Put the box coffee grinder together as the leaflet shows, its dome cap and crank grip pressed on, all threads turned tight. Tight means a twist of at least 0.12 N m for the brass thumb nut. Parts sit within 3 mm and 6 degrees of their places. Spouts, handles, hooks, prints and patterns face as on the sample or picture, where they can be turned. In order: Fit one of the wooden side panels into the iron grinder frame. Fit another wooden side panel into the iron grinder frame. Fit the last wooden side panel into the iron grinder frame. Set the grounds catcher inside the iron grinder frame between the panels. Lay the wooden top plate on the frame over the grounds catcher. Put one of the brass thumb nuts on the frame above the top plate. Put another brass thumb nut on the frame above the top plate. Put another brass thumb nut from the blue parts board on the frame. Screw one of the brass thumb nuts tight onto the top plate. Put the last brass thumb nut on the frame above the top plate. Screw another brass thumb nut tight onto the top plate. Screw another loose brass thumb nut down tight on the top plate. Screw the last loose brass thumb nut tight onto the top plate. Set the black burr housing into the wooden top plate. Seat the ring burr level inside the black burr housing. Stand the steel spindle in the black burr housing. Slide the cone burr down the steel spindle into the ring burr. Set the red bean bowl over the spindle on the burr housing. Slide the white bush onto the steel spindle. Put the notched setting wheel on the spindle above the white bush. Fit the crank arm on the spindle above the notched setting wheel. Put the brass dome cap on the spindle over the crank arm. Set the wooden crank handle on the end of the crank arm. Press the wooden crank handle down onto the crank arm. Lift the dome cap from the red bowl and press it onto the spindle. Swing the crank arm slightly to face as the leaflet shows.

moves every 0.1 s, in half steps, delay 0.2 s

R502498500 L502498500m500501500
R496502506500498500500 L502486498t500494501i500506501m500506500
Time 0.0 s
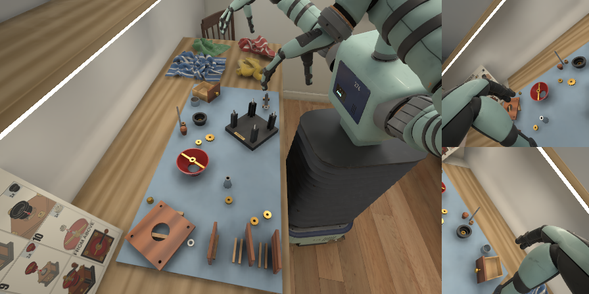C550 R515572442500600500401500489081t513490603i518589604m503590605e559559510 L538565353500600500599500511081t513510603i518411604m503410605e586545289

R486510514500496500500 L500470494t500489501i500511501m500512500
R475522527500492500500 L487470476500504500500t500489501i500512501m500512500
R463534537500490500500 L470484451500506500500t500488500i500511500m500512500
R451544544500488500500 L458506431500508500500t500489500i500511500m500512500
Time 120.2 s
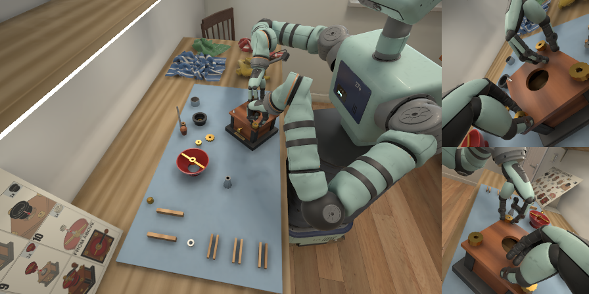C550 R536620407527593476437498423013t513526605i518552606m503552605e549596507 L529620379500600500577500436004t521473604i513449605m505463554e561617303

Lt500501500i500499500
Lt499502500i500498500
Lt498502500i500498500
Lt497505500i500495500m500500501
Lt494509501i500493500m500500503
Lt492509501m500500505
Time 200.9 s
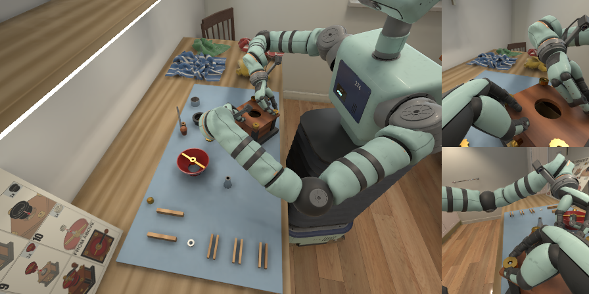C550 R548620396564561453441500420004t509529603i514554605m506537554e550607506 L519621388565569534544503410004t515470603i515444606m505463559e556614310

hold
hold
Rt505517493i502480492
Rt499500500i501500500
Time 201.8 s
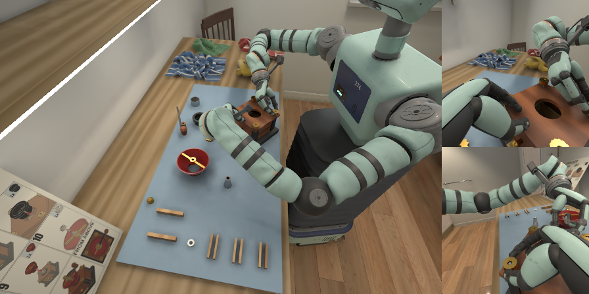C550 R548620396562560450438500422008t509526603i515556606m506538553e551606507 L519621388565568534544503410004t515470603i515444605m505463559e556614310

Rt503490502i499504500m500500505
Ri499502500m500500505
Rt502497501i499500500m500500505
Rt501500500m500499504
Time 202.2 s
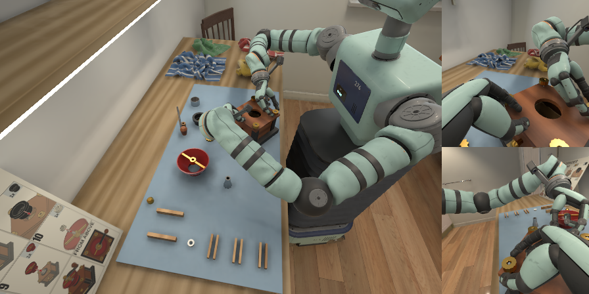C550 R548621396562560450438500422018t511518604i514561606m506537557e551606507 L519621388565568534544503410004t515470603i515444605m505463559e556615310

Rm500499504
hold
hold
R500498494502484500500
R498498492502468500500
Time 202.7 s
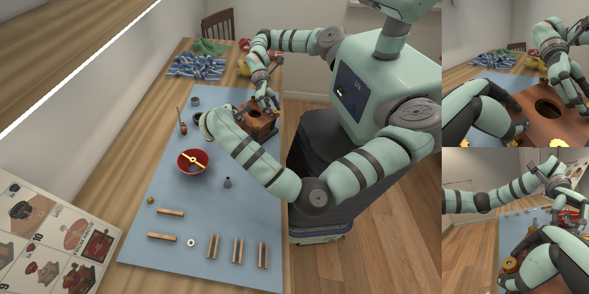C550 R548621396562560450438500422019t512517604i513561606m506536562e551606507 L519621388565568534544503410004t515470603i515444605m505463559e556615310

R498498492500462500500
R500498492500462500500
R500498492500462500500
R500498492500462500500
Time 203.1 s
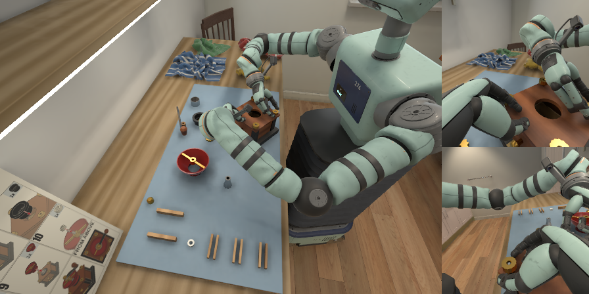C550 R548621396572561466457500410019t512517604i513561606m506536562e547609501 L519621388565568534544503410004t515470603i515444605m505463559e556614310

R500498492500462500500
R500498494502466500500
R500498494502480500500
R500498496500494500500
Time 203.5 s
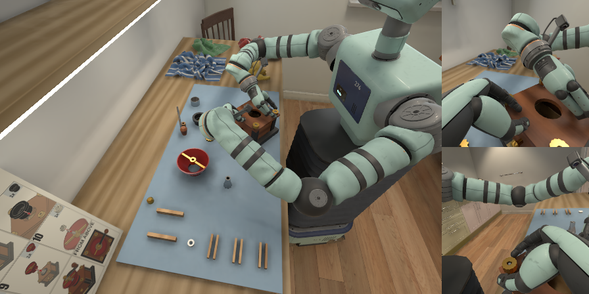C550 R548621395578560485482500402019t512517604i513561606m506536562e542610491 L519621388565568534544503410004t515470603i515444605m505463559e556614310

hold
hold
Rt500503500i500496500
Rt500504499i500495499
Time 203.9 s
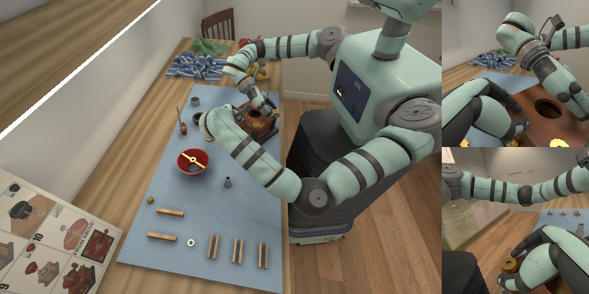C550 R548620395579560492490500400019t512517604i513561606m506536562e540610488 L519621388565568534544503410004t515470603i515444605m505463559e556615310

Rt502517496i502483495m500500498
Rt500503500i500496500m499500500
Rt500499501i500503501
R502498498t501511497i502488496m500501500
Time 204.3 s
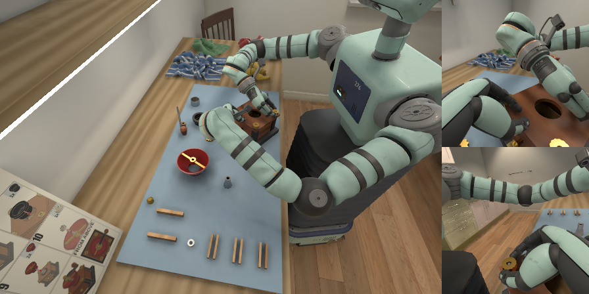C550 R548620395579560492490500400010t513523603i513555605m506536562e540610488 L519621388565568534544503410004t515470603i515444606m505463559e556615310

Rt503527490i504473488m500500498
R502500498502502500500t505537481i507464479m500500497
R500498500500516500500t504535482
R498498502500530500500m500500497
R498498504500538500500
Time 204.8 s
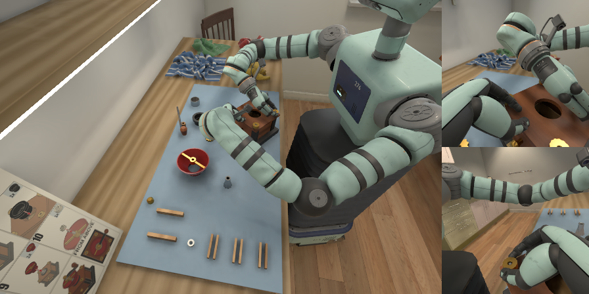C550 R548621395579561492490500401006t513526603i515553604m505536560e541610488 L519621388565568534544503410004t515470603i515444606m505463559e556615310

R496498504500540500500m500500497
R496498502500540500500 L508522496
R496500502500540500500
R500500502500540500500t508533483i507465479m500500498
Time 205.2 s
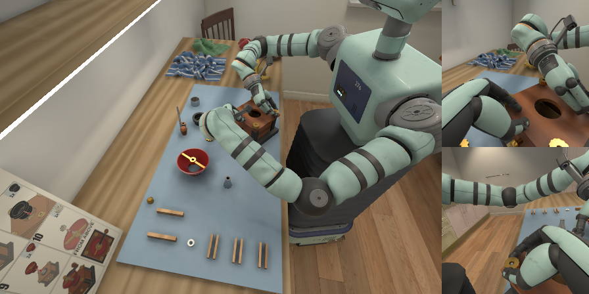C550 R549620395575560473465500406005t511528603i514553605m505537557e545610497 L519621388564569534544503410004t515470603i514444606m505463559e556615310

R500500502500536500500
R498500500500522500500
R498500498t509532483i507464478m500501498
R498500496500504500500
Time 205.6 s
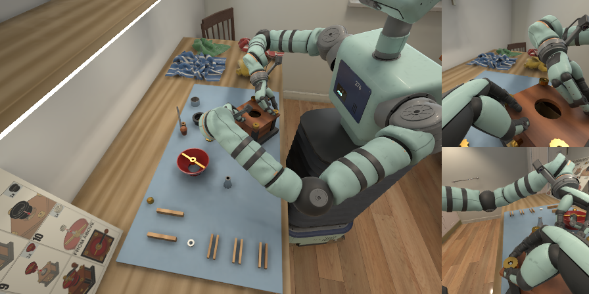C550 R548620396564561453441500419004t510528603i514554605m505537555e550606506 L519621388565568534544503410004t515470603i515444605m505463559e556615310

hold
hold
R500498496500500500500
hold
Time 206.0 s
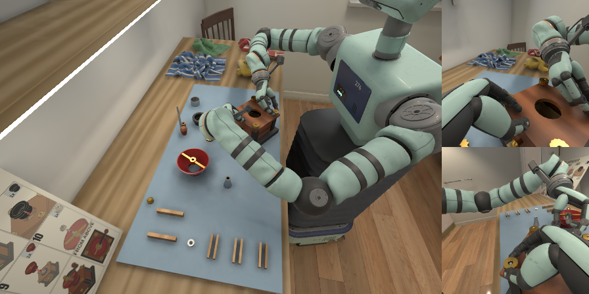C550 R548620396563561451438501421005t509528603i514554605m505537553e550605506 L519621388565568534544503410004t515470603i515444605m505463559e556615310

Rt511531483
hold
R500498496500500500500
hold
hold
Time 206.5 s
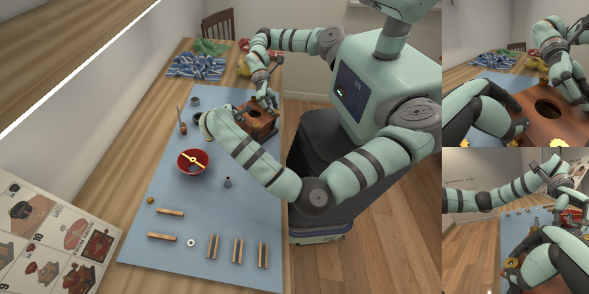C550 R548620396563561452439501421005t509528602i514554605m505538553e550605506 L519621388565568534544503410004t515470603i515444605m505463559e556615310

hold
Rt511530484i506465479
Rt506515495i502481493
Rt500499500i499500500
Ri500501500
Rt501499500i501501500
Rt501498500i501501500
Rt501497500i500503500
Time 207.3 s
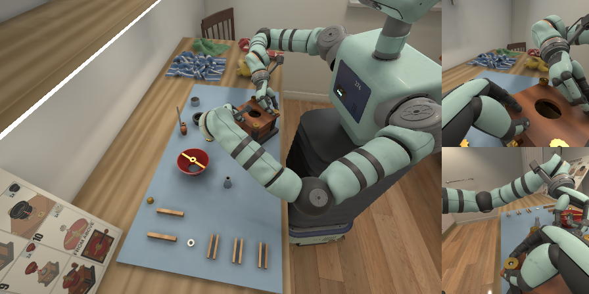C550 R548620396564561452439501421007t508526602i513556606m505538553e550605506 L519621388565568534544503410004t515470603i515444605m505463559e556615310

Rt503492501i500506499m500499504
Rt504491502i499505500m500500505
Rt503494502i499502500m500500505
Rm500500505
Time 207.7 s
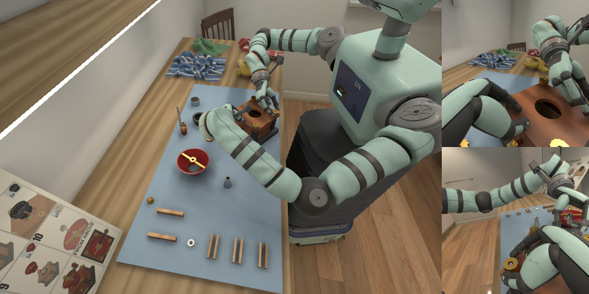C550 R548620396563561452439501421014t510521603i514560605m505537555e550605506 L519621388565568534544503410004t515470603i515444605m505463559e556615310

Rm500500504
Rm500499503
Rm500500502
hold
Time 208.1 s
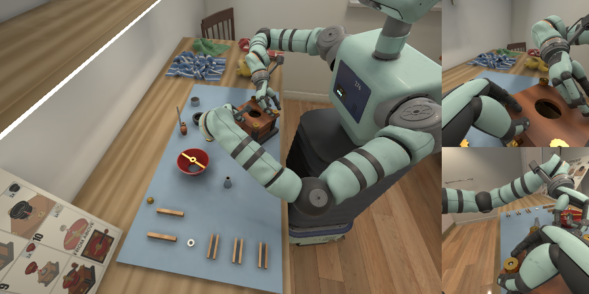C550 R548620396563561452439501421019t512517605i513561606m505537561e550605506 L519621388565568534544503410004t515470603i515444605m505463559e556615310

Rt501501500
R500488498500502500500m500500501
R498472498
R494460502502500506500
R490456506507498516500
R486464512513496524500
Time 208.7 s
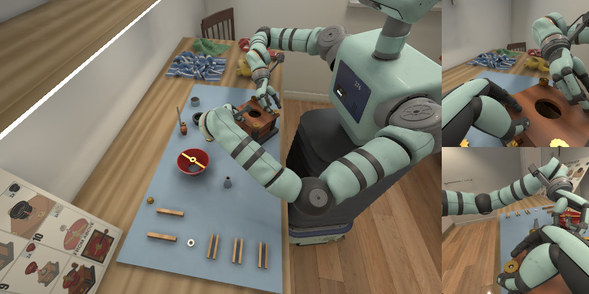C550 R548617396563561451438500421019t513518605i513561606m505536562e550603506 L519621388565568534544503410004t515470603i515444605m505463559e556615310

R483480517515494530500
R481490517515494532500
R481496519517494531500
R481498519519492529500t500498500i500501500
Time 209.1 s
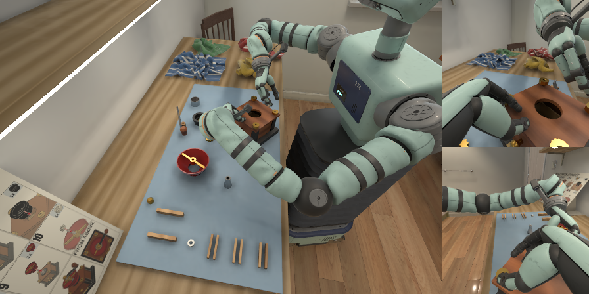C550 R545611399553574458441497420018t513518605i513561606m505536562e549595507 L519621388565568534544503410004t515470603i515444605m505463559e556615310

R481500519519492529500
R481502517519492531500
R483502517519490529500i500501500
R483502519519490529500
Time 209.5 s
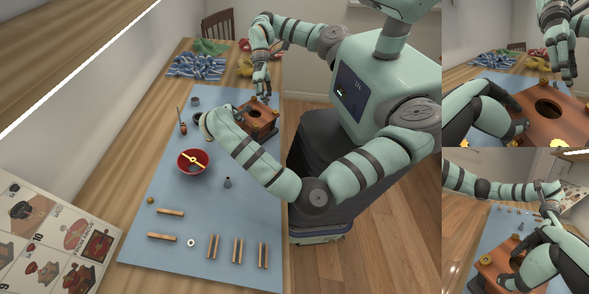C550 R540611405536589471446494416020t513517605i513562606m505536562e549589508 L519621388565568534544503410004t515470603i515444605m505463559e556615310

R481502519519492529500
R483502517519492527500
R484502515519492525500
R488502510515494520500
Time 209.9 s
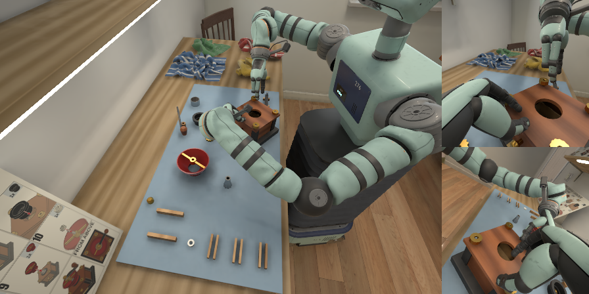C550 R535612410515598486453495412021t513516605i513563606m505536562e549584508 L519621388565568534544503410004t515470603i515444605m505463559e556615310

R492502506510496514500
R494500502506498508500
hold
hold
